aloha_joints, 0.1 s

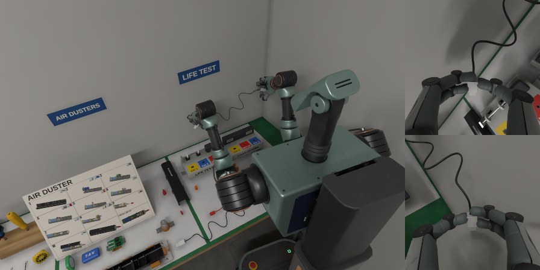R joints 45 -15 110 -11 -103 11, 660 -159 1072, 78 7 -62, 61 -26 75, 7, tips 0 -15 130, 12 4 131, -12 13 130. L joints 39 -10 110 -15 -109 31, 632 213 990, 64 8 -77, -59 -59 -55, 6, tips 0 15 130, 12 -3 130, -12 -13 130. Torso joints 594. Base. Camera -309 385 1731, 74 -15 -65, -29 -95 -12
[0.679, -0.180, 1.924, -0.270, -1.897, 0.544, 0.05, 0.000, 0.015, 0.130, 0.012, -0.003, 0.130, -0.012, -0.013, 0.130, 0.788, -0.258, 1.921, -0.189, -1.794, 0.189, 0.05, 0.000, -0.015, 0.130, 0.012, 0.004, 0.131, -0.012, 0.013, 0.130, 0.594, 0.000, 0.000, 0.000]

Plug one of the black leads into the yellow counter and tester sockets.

[0.634, -0.069, 2.058, -0.185, -1.816, 0.814, 0.00, 0.000, 0.001, 0.121, 0.012, 0.008, 0.123, -0.012, -0.001, 0.125, 0.734, -0.249, 1.972, -0.134, -1.701, 0.490, 0.00, 0.000, -0.004, 0.124, 0.012, -0.006, 0.125, -0.012, 0.004, 0.126, 0.594, 0.000, 0.000, 0.000]
